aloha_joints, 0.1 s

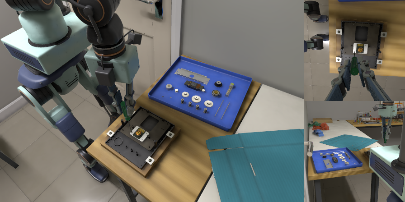R joints 64 36 63 119 -44 51 -81, 431 -98 164, 1 -1 -100, 97 26 1, 16. Torso joints 388. Base. Camera 701 -335 585, -39 52 -75, 84 54 -6
[1.121, 0.631, 1.100, 2.084, -0.760, 0.884, -1.409, 0.12, 0.388, 0.000, 0.000, 0.000]

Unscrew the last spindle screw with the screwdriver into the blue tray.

[1.175, 0.716, 1.185, 2.079, -0.849, 0.947, -1.835, 0.00, 0.388, 0.000, 0.000, 0.000]
